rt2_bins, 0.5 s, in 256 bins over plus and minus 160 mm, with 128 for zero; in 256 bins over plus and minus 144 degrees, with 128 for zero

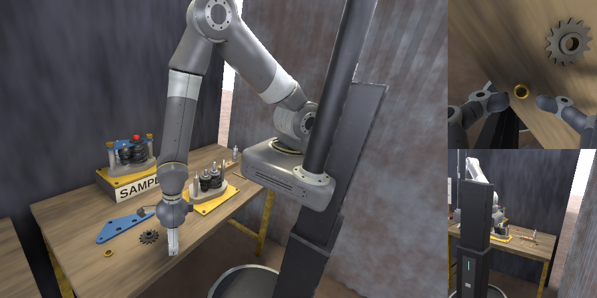R 264 345 29, 0 0 -100, 83 -56 0, 34, tips 0 -30 158, 30 121 160, 0 28 160, -30 125 157. Base. Camera -158 665 589, 56 -74 -37, -77 -63 9

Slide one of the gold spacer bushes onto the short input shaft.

0 128 127 115 128 128 128 207 128 130 128 128 128 128 128 126 128 128 127 128 128 128 128
